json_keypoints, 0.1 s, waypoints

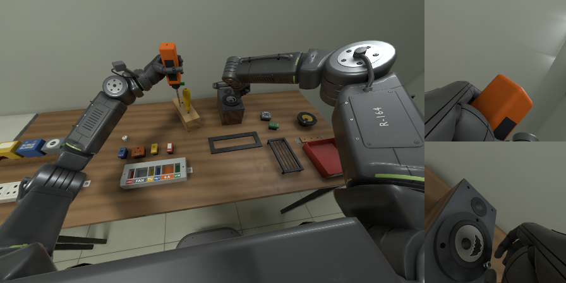R 649 -223 116, -11 -25 -96, 92 -39 0, 10, tips 14 24 90, 15 55 92, 6 37 63, -8 34 55, -18 33 50. L 594 13 318, -20 -98 6, -96 18 -21, 26, tips 20 -3 104, 17 -44 99, 4 -38 92, -9 -37 91, -24 -43 90. Base. Camera 129 -11 523, 59 -9 -80, -15 -99 0
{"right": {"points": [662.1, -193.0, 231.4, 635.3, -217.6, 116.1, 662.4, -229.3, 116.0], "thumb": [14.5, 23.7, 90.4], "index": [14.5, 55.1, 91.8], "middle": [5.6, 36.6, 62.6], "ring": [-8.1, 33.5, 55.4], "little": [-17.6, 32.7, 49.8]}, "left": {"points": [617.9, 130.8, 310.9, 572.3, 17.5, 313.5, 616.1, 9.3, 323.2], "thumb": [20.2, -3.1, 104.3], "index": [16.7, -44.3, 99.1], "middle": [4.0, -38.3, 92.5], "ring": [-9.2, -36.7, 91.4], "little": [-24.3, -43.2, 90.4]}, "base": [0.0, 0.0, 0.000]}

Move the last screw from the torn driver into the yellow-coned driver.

{"right": {"points": [661.9, -192.3, 222.5, 635.3, -217.3, 107.2, 663.0, -229.0, 107.3], "thumb": [14.5, 23.7, 90.5], "index": [14.5, 55.0, 91.8], "middle": [5.6, 36.6, 62.7], "ring": [-8.1, 33.6, 55.0], "little": [-17.9, 32.7, 50.3]}, "left": {"points": [617.6, 131.1, 311.6, 580.0, 16.3, 315.6, 608.4, 11.0, 322.0], "thumb": [13.2, -10.1, 105.0], "index": [16.8, -29.4, 91.3], "middle": [5.6, -28.7, 82.1], "ring": [-7.6, -25.7, 81.2], "little": [-17.0, -34.0, 85.0]}, "base": [0.6, 0.6, 0.000]}
